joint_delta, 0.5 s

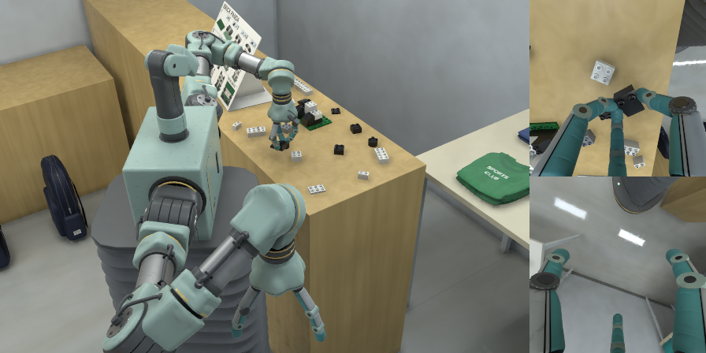R joints 170 80 -131 117 -136 164 117, 277 -441 1246, 0 0 -100, 89 46 0, 142, tips 0 -82 147, 71 41 147, -71 41 147. L joints 63 104 -72 130 -120 96 -121, 250 477 1009, 0 0 -100, -50 -86 0, 18, tips 0 37 146, 5 -4 145, -5 -4 145. Torso joints 434. Base. Camera 328 -1118 2048, -7 80 -59, 100 5 -5

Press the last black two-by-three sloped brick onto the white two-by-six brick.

R495504503504500497505500 L551476493348498564811504t500476491i476515480m525515480 T503 B500500500
